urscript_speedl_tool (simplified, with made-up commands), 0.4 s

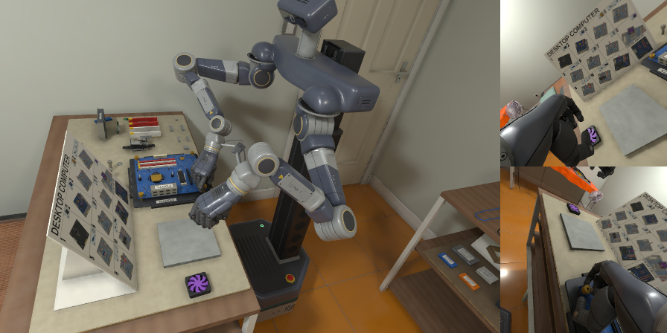R -64 761 893, 0 100 -1, -40 0 -92, 11, tips 19 30 106, 18 69 109, 7 44 75, -10 41 66, -21 39 59. L -24 616 578, 0 100 0, 93 0 36, 10, tips 18 -29 107, 17 -64 108, 6 -44 74, -10 -40 66, -22 -39 59. Base. Camera 797, 8 58 81, 99 -14 0

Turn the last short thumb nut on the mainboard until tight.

right: speedl(in_tool([0.024, 0.050, 0.001, 0.00, 0.00, 0.00]), a=5)
right: rq_move(232)
right: set_thumb([0.000, 0.000, 0.000])
right: set_index([0.000, -0.002, -0.001])
right: set_middle([0.000, 0.000, 0.000])
right: set_ring([0.000, 0.000, 0.000])
right: set_little([0.000, 0.000, 0.000])
left: speedl(in_tool([0.003, -0.002, 0.000, 0.00, 0.00, 0.00]), a=5)
left: rq_move(229)
left: set_thumb([0.000, 0.000, 0.000])
left: set_index([0.000, 0.000, 0.000])
left: set_middle([0.000, 0.000, 0.000])
left: set_ring([0.000, 0.000, 0.000])
left: set_little([0.000, 0.000, 0.000])
set_base([0.001, -0.002, -0.007])
